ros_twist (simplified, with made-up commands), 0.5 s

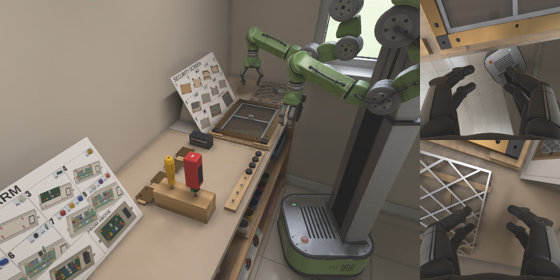R 427 -426 89, 0 1 -100, 99 -12 0, 64, tips 18 -40 147, 18 40 147, -18 40 147, -18 -39 147. L 303 33 94, 0 0 -100, -57 -82 0, 55, tips 18 35 146, 18 -35 146, -18 -35 146, -18 36 146. Base. Camera 599 1033 676, 4 -83 -56, -100 -3 -3

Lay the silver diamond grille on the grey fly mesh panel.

right_twist: {linear: {x: -0.006, y: -0.028, z: 0.000}, angular: {x: 0.00, y: 0.00, z: -0.11}}
right_gripper: {position: 0.064}
right_thumb: {thumb_x: 0.000, thumb_y: 0.000, thumb_z: 0.000}
right_index: {index_x: 0.000, index_y: 0.000, index_z: 0.000}
right_middle: {middle_x: 0.000, middle_y: 0.000, middle_z: 0.000}
right_ring: {ring_x: 0.000, ring_y: 0.000, ring_z: 0.000}
left_twist: {linear: {x: 0.000, y: 0.000, z: 0.000}, angular: {x: 0.00, y: 0.00, z: 0.00}}
left_gripper: {position: 0.055}
left_thumb: {thumb_x: 0.000, thumb_y: 0.000, thumb_z: 0.000}
left_index: {index_x: 0.000, index_y: 0.000, index_z: 0.000}
left_middle: {middle_x: 0.000, middle_y: 0.000, middle_z: 0.000}
left_ring: {ring_x: 0.000, ring_y: 0.000, ring_z: 0.000}
cmd_vel: {linear: {x: 0.000, y: 0.000}, angular: {z: 0.000}}
